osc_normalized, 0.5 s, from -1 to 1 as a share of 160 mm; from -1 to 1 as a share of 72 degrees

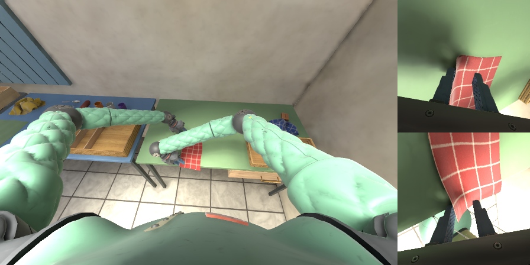R 521 124 832, -4 -57 -82, -5 -82 57, 30. L 773 110 833, -4 -58 -82, -5 -82 58, 30. Base. Head 0 52. Camera 142 4 1668, 61 0 -79, 0 -100 0

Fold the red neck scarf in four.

[0.009, 0.149, 0.138, 0.051, 0.002, 0.001, 0.45, 0.008, 0.152, 0.140, 0.051, -0.003, 0.000, 0.45, 0.000, 0.000, 0.000, 0.000, 0.000]
